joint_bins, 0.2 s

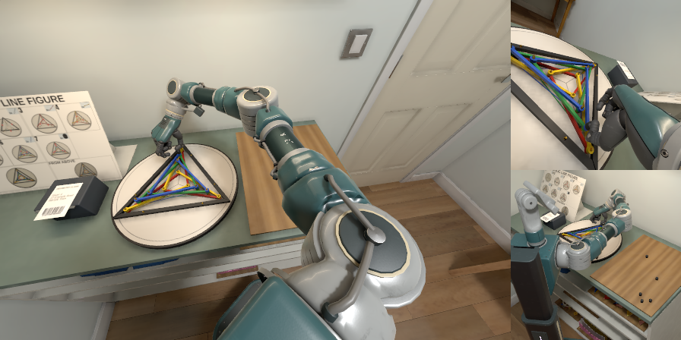R joints 87 31 -97 44 138 -82 -93, 642 -156 60, -1 12 -99, -16 98 12, 11, tips 17 29 103, 17 67 108, 6 44 74, -10 40 66, -21 39 60. Torso joints 626. Base. Head -45 51. Camera 105 -58 521, 44 -44 -78, -71 -71 0

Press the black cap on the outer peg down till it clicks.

133 130 126 131 130 127 131 39 127 127 129 128 128 128 128 128 128 128 128 128 128 128 128 128 128 128 128 128 128
